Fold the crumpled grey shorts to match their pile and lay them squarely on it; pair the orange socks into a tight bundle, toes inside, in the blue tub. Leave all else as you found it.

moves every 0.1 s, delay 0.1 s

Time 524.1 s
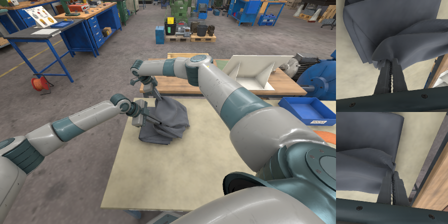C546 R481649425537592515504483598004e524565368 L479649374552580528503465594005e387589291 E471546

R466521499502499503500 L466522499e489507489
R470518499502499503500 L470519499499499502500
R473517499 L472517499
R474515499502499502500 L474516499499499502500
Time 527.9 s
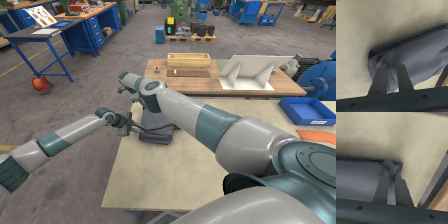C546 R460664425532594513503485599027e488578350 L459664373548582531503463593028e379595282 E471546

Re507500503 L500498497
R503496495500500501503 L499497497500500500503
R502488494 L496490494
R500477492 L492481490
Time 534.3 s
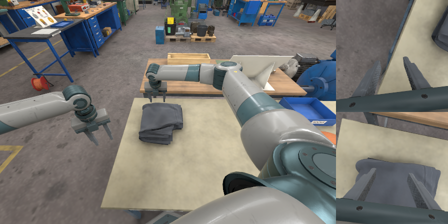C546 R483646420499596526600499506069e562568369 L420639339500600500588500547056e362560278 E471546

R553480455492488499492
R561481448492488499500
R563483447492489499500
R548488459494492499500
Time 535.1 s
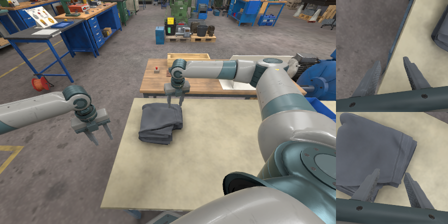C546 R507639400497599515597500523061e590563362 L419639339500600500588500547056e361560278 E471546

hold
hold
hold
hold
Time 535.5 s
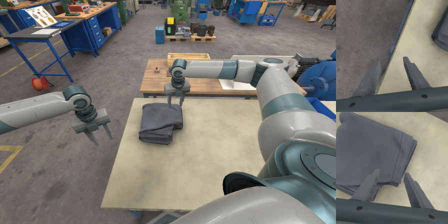C546 R508639400497599515597500523061e590563362 L419639339500600500588500547056e361560278 E471546

R499499499
hold
R499499499
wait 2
B500499500
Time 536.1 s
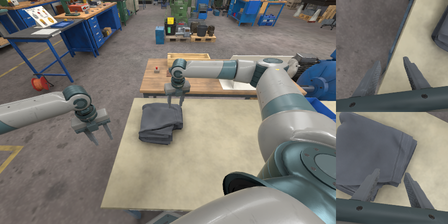C546 R508639400497599515597500523061e590563362 L419639339500600500588500547056e361560278 E471546

B499496499
B497491497
B495486495
B493482494
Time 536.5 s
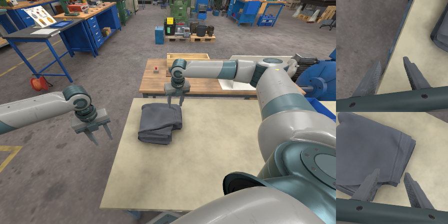C546 R508639400497599515597499523061e592563362 L420639339500600500588500547056e363560278 E471546

B491477493
B490473491
B488469490
B487465488
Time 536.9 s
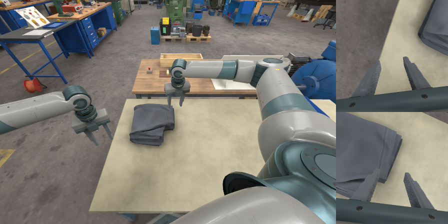C546 R508639400497599515597499523061e590563362 L420639339500600500588500547056e362560278 E471546

B485460487
B484457486
B482453485
B481450483
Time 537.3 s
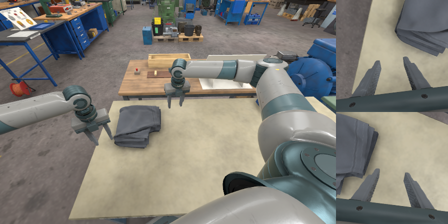C546 R508639400497599515597499523061e590563362 L420639339500600500588500547056e362560278 E471546

B480447482
B479444481
B478441481
B477439480
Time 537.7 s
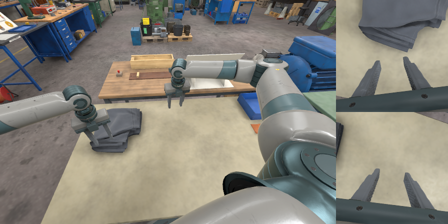C546 R508639400497599515597500523061e590563362 L420639339500600500588500547056e362560278 E471546

B476437479
B475435478
B474434478
B474433477
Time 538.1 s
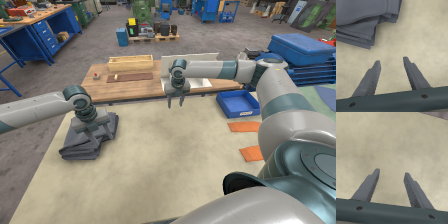C546 R508639400497599515597500523061e595563361 L420639339500600500588500547056e366560279 E471546

B474431477
B474431477
B473431477
B473431477
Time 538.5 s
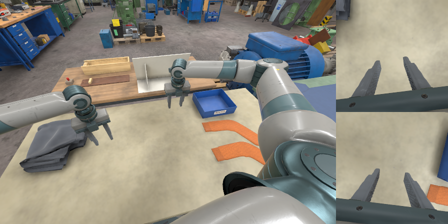C546 R507639400497599515597500523061e595563361 L419639339500600500588500547056e366560279 E471546

B474431477
B474432477
B474432478
B475434479
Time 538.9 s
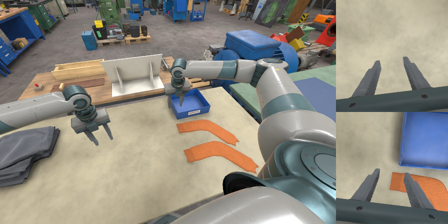C546 R507639400497599515597500523061e590563361 L419639339500600500588500547056e361560278 E471546

B476436479
B476438479
B477439480
B478442481
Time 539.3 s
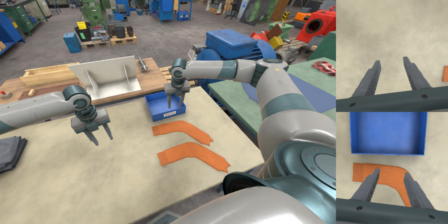C546 R507639400497599515597500523061e589563362 L419639339500600500588500547056e361560278 E471546

B479445481
B480448482
B481451484
B483454485
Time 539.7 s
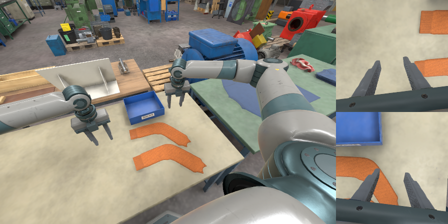C546 R507639400497599515597500523061e593563361 L419639339500600500588500547056e364560279 E471546

B485458486
B486462488
B487466489
B489470490
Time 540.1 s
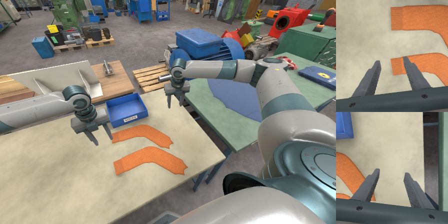C546 R507639400497599515597500523061e589563361 L419639339500600500588500547056e361560277 E471546

B490475491
B492479493
B494483495
B496488496
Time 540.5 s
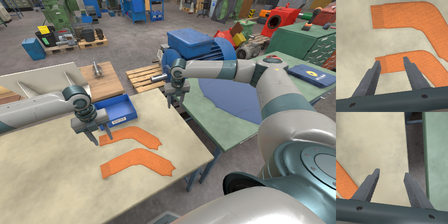C546 R507639400497599515597500523061e590563362 L419639339500600500588500547056e361560278 E471546

B497493497
hold
hold
hold
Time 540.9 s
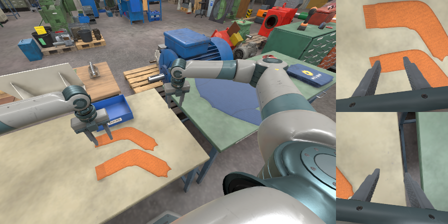C546 R507639400497599515597500523061e589563362 L419639339500600500588500547056e361560278 E471546

hold
hold
hold
hold
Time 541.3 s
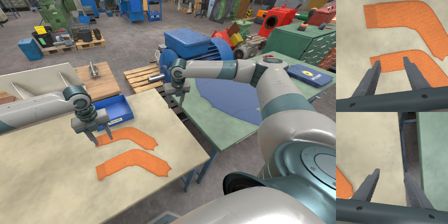C546 R508639400497599515597500523061e590563362 L419639339500600500588500547056e361560278 E471546

hold
hold
E509502
E533509
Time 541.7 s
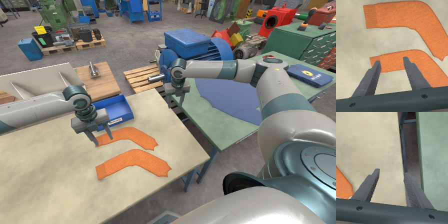C546 R511639400497599515598500521061e592563360 L422639341500600500589500545056e362560281 E472546

E565519
E589527
E596529
E580524
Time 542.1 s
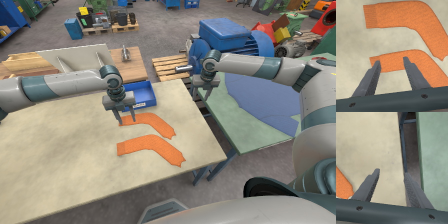C552 R569637385503599515599500485061e631561319 L464637361500600500599500511056e388558326 E493552

hold
hold
hold
hold
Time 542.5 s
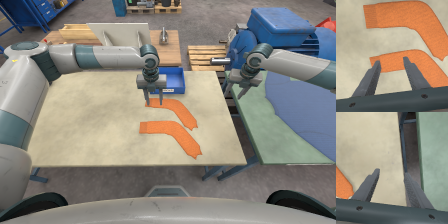C554 R586636376504599515596500474061e640560303 L479637365500600500600500499056e399557339 E500554

hold
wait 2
R478506488500506501497 L490507512500501499500
R457514476499512503496 L481514525500501498497
R441520468499517504500 L474520535500501497500
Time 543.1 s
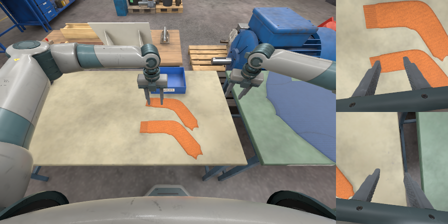C554 R583637375504599514596500471057e638562305 L478638367500600500600500499056e398559339 E500554

R437522466499519505500 L472522538500501497500
R439523467499520505500e478520520 L473523536501502497500
R443523468499520505497 L476523534501502497500
R448523471499520506500 L478523531501502497500
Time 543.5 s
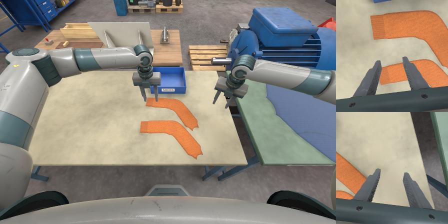C554 R564645364502599513587504451053e633568310 L471645379504600499600496497053e395563337 E500554

R451523473499519506500 L480523529501502497497
R456523476499519506500 L482523527501501497500
R460523478498519506496 L484523524501501497500
R465523480498520506500 L487523522501501497500e506512500
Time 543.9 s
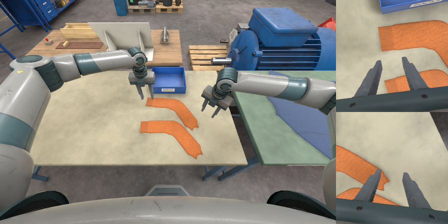C554 R547653356498599511572509432050e626576314 L464654389508600499600492495050e395568336 E500554

R470523483499520505500 L490523519501502497500
R475523485499520505500 L493523516501502497500
R480523488499518505500 L495523513501502497497
R485524490499513504500e490519499 L497524510500501498497
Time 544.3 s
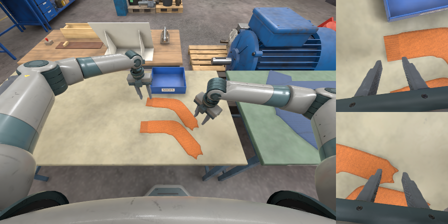C554 R539660351496599511557511419050e621585315 L461660395511599499599489493048e397572336 E500554

R488524493e491516499 L499524508
R491524494500503501500e491514500 L500523507
R494522496 L500522505501500500500
R497519496 L499519503
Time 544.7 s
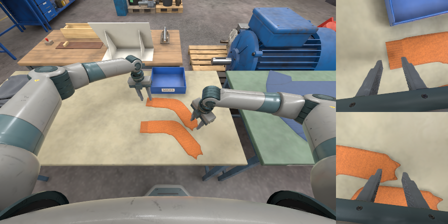C554 R535668349494599510549512414050e619590315 L461669398512599498599488493047e401577336 E500554

R498515498 L500515500
R499512498 L500512499
R499509499 L500509499
R500506499
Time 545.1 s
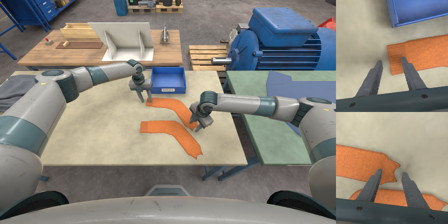C554 R535674349494599510549512414050e618592314 L461674398512599499599488492047e402580335 E500554

hold
hold
R499501501500500500491 L501501499500500500494
R498501503500500500484 L503501499500500500487
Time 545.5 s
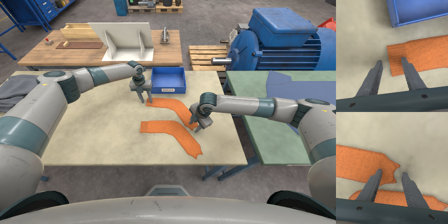C554 R535674349494599510549512414049e618593314 L461674399512599499599488492046e403580336 E500554

R497500504 L505501498
R496500505501500500492 L506500499500500499492
R496500505 L507500498
R497499505501500500492 L506500499500500499492
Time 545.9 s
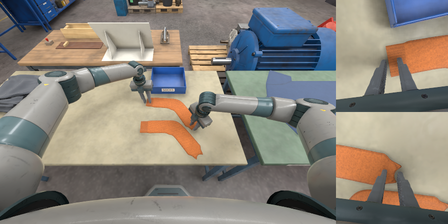C554 R534675350494599510549512414026e617593315 L463675399512599499599488493027e404581336 E500554

R497499505 L506500498
R497499505501500500492 L506500499500500500492
R497499505 L507500498
R497499504500500500496 L506499498500500500495
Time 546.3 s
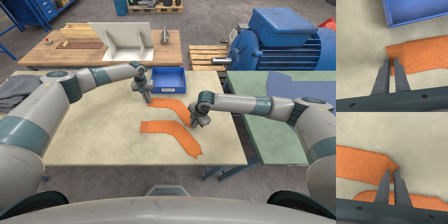C554 R533675352495599511549512414011e616593316 L464675398512599499599488493011e405581336 E500554

R497499504 L506499498
R497499503 L505500499
R498499502
L501500499
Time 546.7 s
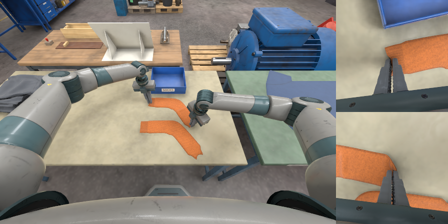C554 R532675353494599510549512414003e614593317 L466675398512599499599488493005e406581336 E500554

hold
R500500500500500500495
hold
hold
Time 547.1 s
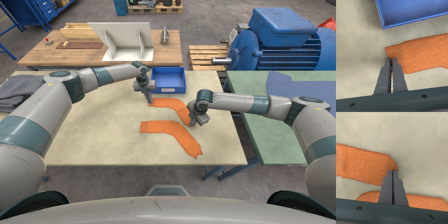C554 R532675354494599510549512414000e614593317 L467675398512599499599488493005e406581336 E500554

hold
hold
hold
hold
hold
hold
hold
hold
R499499499
hold
hold
R500499499
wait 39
R500500499
hold
hold
R499494500499500499510
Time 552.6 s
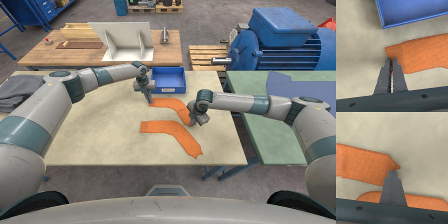C554 R532675354494599510549512414000e614593317 L467675398512599499599488493005e406581336 E500554

R499489501497500498523
R497488503495500497500
R496489505494500497517
R495491506493500496500
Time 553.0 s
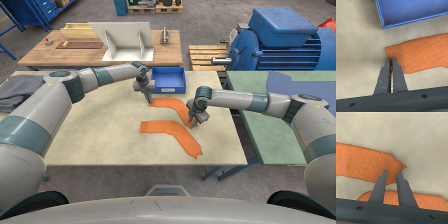C554 R532672354497600506549507413040e612591319 L467675398512599499599488493005e406581336 E500554

R496492506494500496500e483491515
R497495504
R498497502498500499500
R499498500
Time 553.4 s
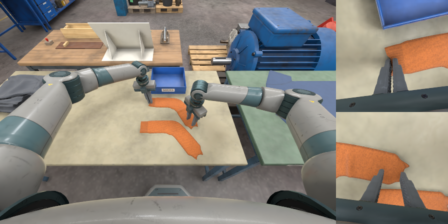C554 R531670356500600501550501413040e608589323 L467675398512599499599488493005e406581336 E500554

hold
hold
hold
R500503499
R500506500
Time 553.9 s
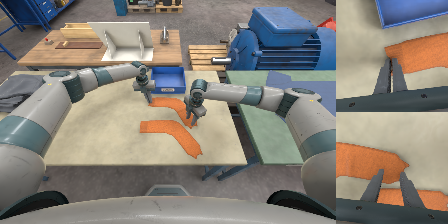C554 R531670356500600500549500413040e608589323 L467675398512599499599488493005e406581336 E500554

R500509500
R500510501
R500510501
R500510501
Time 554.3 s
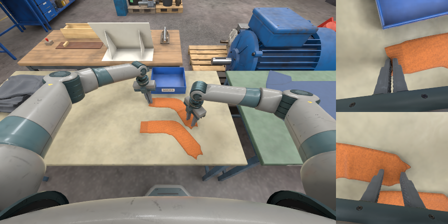C554 R531674357500600500549500413040e607591322 L467675398512599499599488493005e406581336 E500554

hold
hold
R500502499
hold
hold
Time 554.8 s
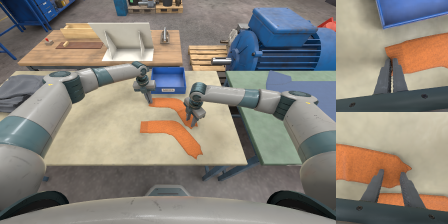C554 R531675357500600500549500413040e607592323 L467675398512599499599488493005e406581337 E500554

R500502499500500500494
hold
hold
hold
R500502499500500500494
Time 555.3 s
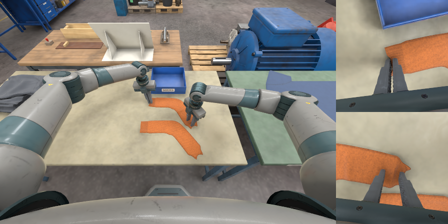C554 R531675357500600501549501413028e607592323 L467675398512599499599488493005e406581337 E500554

hold
hold
hold
R500502499500500500494
hold
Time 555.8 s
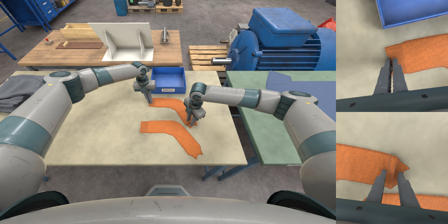C554 R531675357500600501549501413022e607592323 L467675398512599499599488493005e406581337 E500554

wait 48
R500502498499500500493
hold
hold
hold
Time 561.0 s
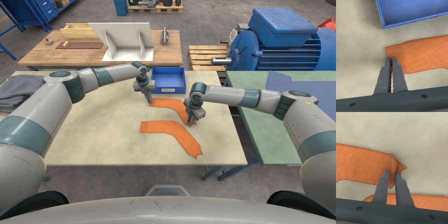C554 R531675357500600500549500413015e607592323 L467675398512599499599488493005e406581337 E500554

R500502498500500499495
hold
R500501498500500500497
hold
